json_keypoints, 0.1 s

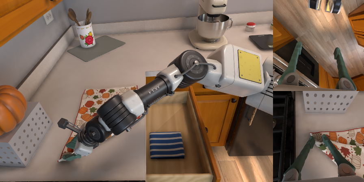R 811 -709 954, 35 -60 -72, -72 -67 21, 30. L 434 -19 902, 0 0 -100, 0 100 0, 124. Camera 895 -177 1561, -50 -61 -61, -73 68 -8
{"right": {"points": [769.7, -637.4, 1041.1, 829.1, -692.4, 949.2, 793.7, -725.5, 959.4]}, "left": {"points": [434.1, -18.9, 1022.4, 433.7, 53.2, 902.5, 433.8, -90.8, 902.4]}}

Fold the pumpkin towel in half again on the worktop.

{"right": {"points": [753.8, -653.2, 1065.6, 814.4, -707.2, 973.4, 776.7, -742.3, 984.2]}, "left": {"points": [433.9, -18.7, 1022.6, 433.5, 53.4, 902.6, 433.6, -90.6, 902.5]}}
